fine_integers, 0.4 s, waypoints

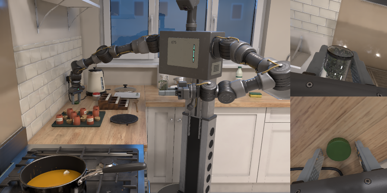R 331 -823 925, 1 -7 -100, 97 26 0, 60. L 532 155 1209, 60 -80 -4, 80 60 0, 42. Base. Camera 1459 860 1496, -73 -63 -26, -66 75 1
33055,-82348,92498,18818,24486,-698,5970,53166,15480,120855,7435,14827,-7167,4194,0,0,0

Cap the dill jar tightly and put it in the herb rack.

33046,-82359,92471,18806,24466,-694,3270,53159,15432,120852,7458,14817,-7201,3300,0,0,-5
